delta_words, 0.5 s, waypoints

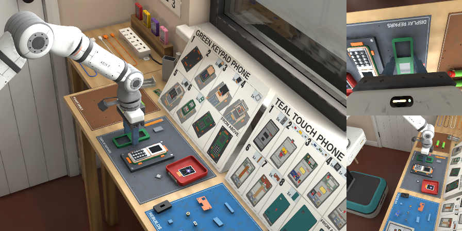R -125 1118 1365, -1 100 0, -47 0 89, 49. Camera 1133, 1 60 80, 100 -1 0

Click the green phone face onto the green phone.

R right 21 up 35 near 35 tipaway 0 close 9
